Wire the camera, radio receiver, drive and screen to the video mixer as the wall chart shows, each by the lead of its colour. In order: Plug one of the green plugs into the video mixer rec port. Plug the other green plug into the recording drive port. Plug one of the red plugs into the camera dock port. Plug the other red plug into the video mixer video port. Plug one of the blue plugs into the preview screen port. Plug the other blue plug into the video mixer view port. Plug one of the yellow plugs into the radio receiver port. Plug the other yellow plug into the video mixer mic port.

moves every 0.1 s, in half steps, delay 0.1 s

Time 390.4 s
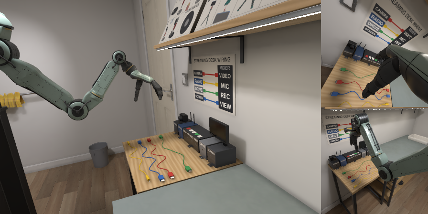C514 R476553521500600500600500502115t519487648i527625649m505626650r484626645e387555496

hold
Rm500498500
Ri497500500m500477498r500488501
Ri495500500m501448482r500451492
Ri493500499m502436455r502430465
Rm502454450r503440438
Rm502480464r504472445
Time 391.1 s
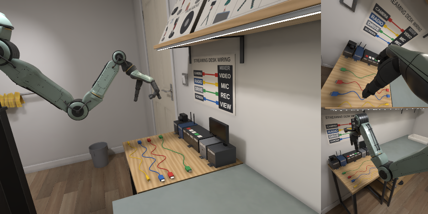C514 R476553521500600500600500502087t519487648i521622649m506563618r484563624e387555496

Rm501495486
Rm500498492r500500491
Ri500501500m500500494
R487504507502496501500t500503501i500497500m500500496
R467510518505490503500t500507501i500494500
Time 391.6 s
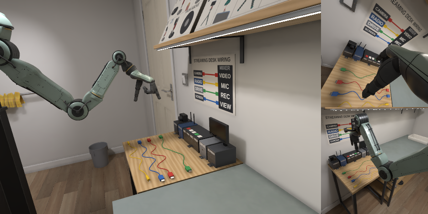C514 R476553522500600500600500503081t520487648i520621650m508553590r487548580e387555496

R442518533509484504500t500510501i500491500
R419524547514478507500t500511500i500490500
R408528553516474508500t500510500i500490500
R404530554518474508500t500510500i500489500
R404532554518474508500t500511500i500489500
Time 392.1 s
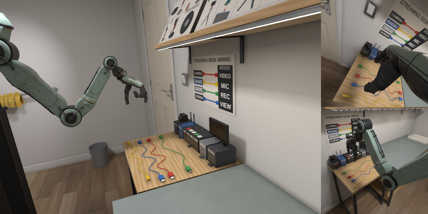C514 R456559534494599511598503522058t520502649i520606650m508553590r487548580e377563495

R405532556517472510500t500511500i500489500
R405532556517472510500t500511500i500490500
R405532556519472510500t500510500i500489500
R405530556519472510500t500510500i500489500
R407530556518474508500t500510500i500490500
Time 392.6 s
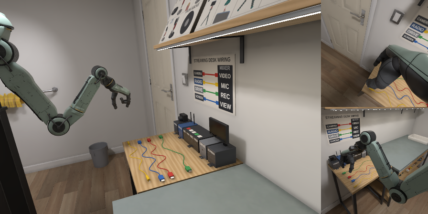C514 R427569552482595525587504549031t520520649i520587650m508552590r487548580e357573491

R407532556518474508500t500510500i500495500
R405532556519472510500t500501500
R416528552516476508500t500506499i501491498m500500498r500501498
R432522541514480507500t500501500i500498500m501500500r500501500
R457514525510488506500t500504500m500500501
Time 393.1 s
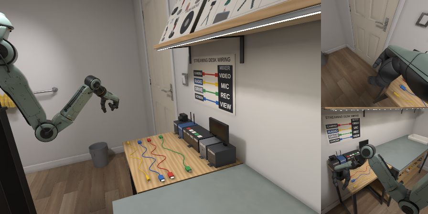C514 R403576567469589533573500568016t520529648i521577649m508552589r487549579e343578486

R484508510t500503500i500499500m500500501
R499502502500498502500t500511498i501490498m500500497r500500497
Rt500502500i500501500m499500500r500499500
Rm500500501
B502500497
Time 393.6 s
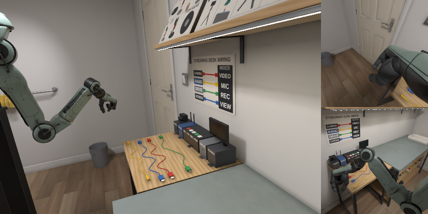C514 R400577568467588533571500570010t520535648i521575649m508552589r487548579e342578486

B507500488
B514500476
B521499466
R505502497 B527499457
B532499450
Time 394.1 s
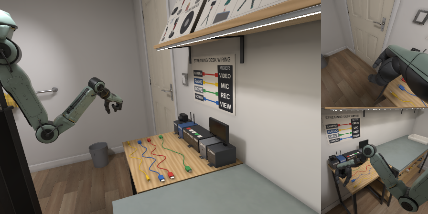C514 R415577559470588536577500564014t520533649i521580650m508552590r487548580e348578483

R501500498 B535498444
B537498440
B537498441
B536498443
B533498446
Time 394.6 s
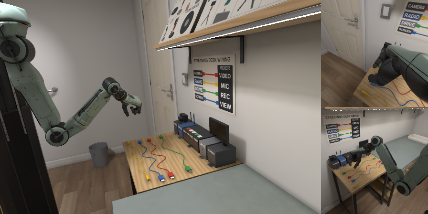C514 R455577527479588542590500543014t520533649i521580650m508552590r487548580e373578469

B529499453
R498498500 B525499462
B519499470
R499500502 B512499481
B505500493
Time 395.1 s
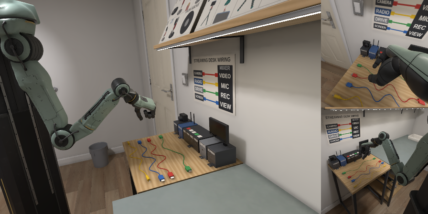C514 R473577506485588545595501531014t520533649i521580650m508552590r487548580e384578459

R495498505
hold
hold
hold
hold
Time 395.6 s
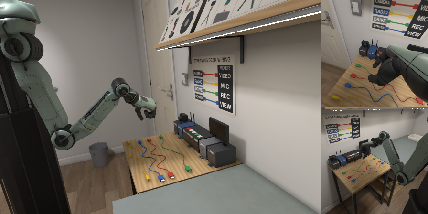C514 R473577506485588545595500531014t520533649i521580650m508552590r487548580e384578459

R500508500e500508500
R498520500e500520500
R500532500e500534500
R500544500e498540500
R500554500e494542499
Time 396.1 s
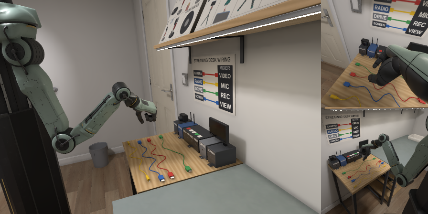C514 R473584506485588544595500531014t520533649i521580650m508552590r487548580e383585459

R500548500e496542499
R500538500e500540500
R500536500e502540500
R500540500e500540500
R500540500e500540500
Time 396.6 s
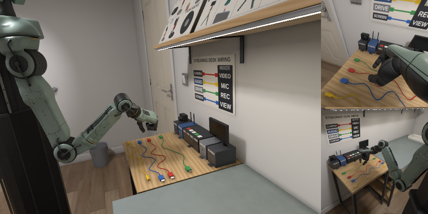C514 R473597506485588545595500531014t520533649i521580650m508552590r487548580e383596459

R500538500e500540500
R500538500e500540500
R500538500e502540500
R500534500e504540501
R500524500e508536500
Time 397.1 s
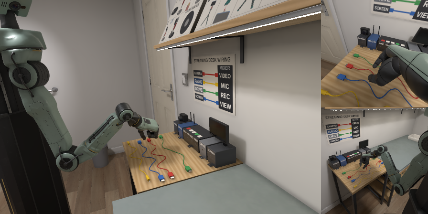C514 R473607506485588545595500531014t520533649i521580650m508552590r487548580e383605459

hold
hold
hold
hold
hold
R512504522
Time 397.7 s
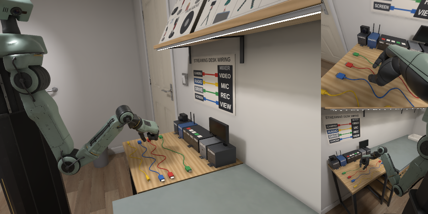C514 R473608506485588545595500531014t520533649i521580650m508552590r487548580e384609459

R524504546
R539506573499502502500
R550508593499504504500
R550512595
R546514586500502500500
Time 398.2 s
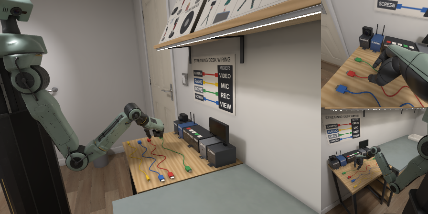C514 R482610524483588544595503530014t520533649i521580650m508552590r487548580e395606467

R536520570500502500500
R527522551
R518520533
R509512518
R504506507
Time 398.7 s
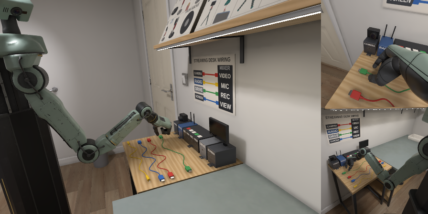C514 R490615539483588544595504529014t520533649i521580650m508552590r487548580e400603472

hold
hold
hold
R497504505
R495508514
R491516523
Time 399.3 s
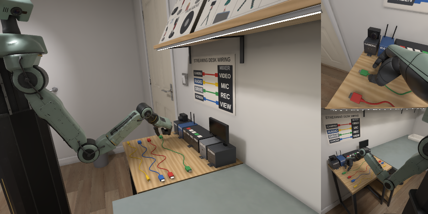C514 R490616541483588544596503529014t520533649i521580650m508552590r487548580e400603473

R491520529500502500500
R494522524
R496522516
R498518507
R499512502
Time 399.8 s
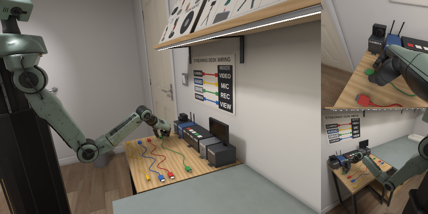C514 R489622546484588544596504528014t520533649i521580650m508552590r487548580e398604474

hold
hold
Rt500504500i500498500
Rt500505500i500496500
Rt500505500
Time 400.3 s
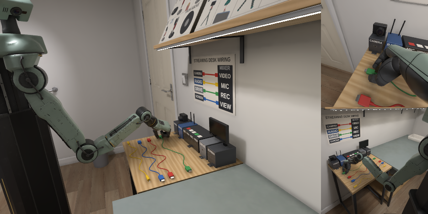C514 R489623547484588544596503528013t520533649i521579650m508552590r487548580e397604474

R498506500t500504500i500496500
Rt499504500i500496500
Rt499501500i500495500
Rt500502499i500497499m500500499
Rt501503499i501496499m500500497r500501497
Rt501505499i501495499m500499496r500500496
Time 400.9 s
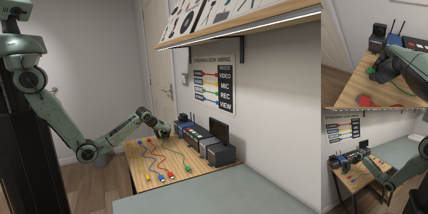C514 R489623547485588545596503528007t519538649i521576651m508552590r487548580e397604474

Rm500500496
Rm500500496r500500497
hold
hold
R498496500t501508498i501492498m500500499r500501499
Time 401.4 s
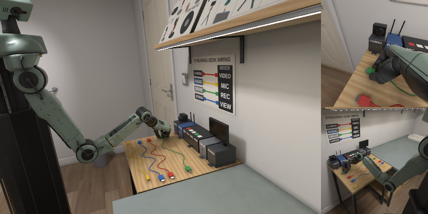C514 R489623547485588545596503528006t520539649i521575651m508552584r487549575e397604474

R498486499t501514496i501487496m500501497r500501498
R502472493500506500500m500500496r500501497
R508462484500516500500t501509498i501491498r500501497
R514460466498530500500t501507498i501493498m500500497r500501497
R522460454500542500500t501508498i501492498m500501497r500501497
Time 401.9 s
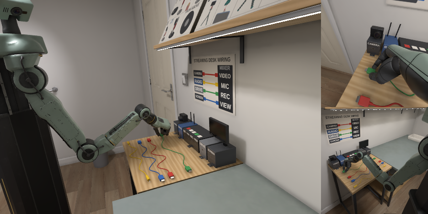C514 R490616544488588546598503519005t520540649i521575650m508553580r487550571e398604474

R526468446500550500500t501510497i501490497
R527476442498552500500t502511497i502489497m500501498r500501498
R526488440498552500500t502513496i502488496
R527498442500554500500t501514496i502486496
R527502442498554500500t501516495i502485495
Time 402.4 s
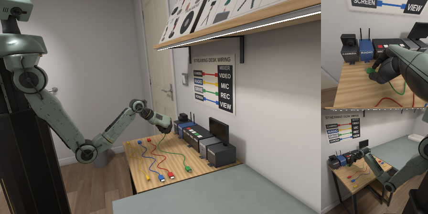C514 R498609528510588546596504471006t520540649i521574650m508554576r487552568e396605474

R529502441498554500500
R529504441498554500500
R529504441498554500500t502515495
R529502441498554499500
R529504443498554499500
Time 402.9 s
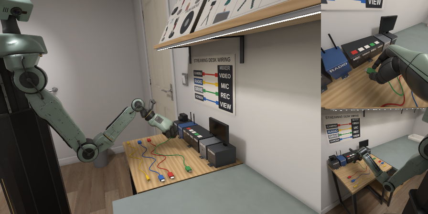C514 R507610511532588535569504428005t519540648i521574650m508554576r487552568e399603476

R530504447498552500500
R532504453498548500500
R533508467498538500500
R535512483498526500500
R534512498498516500500
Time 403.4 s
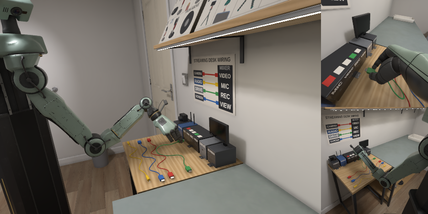C514 R516612499543588519533504406005t519540648i521574650m508554576r487552568e409598480

R532512506500508500500
R523510509500504500500
R514506505
Rt502513496i502487496
Rt502508498i501492498m500500499
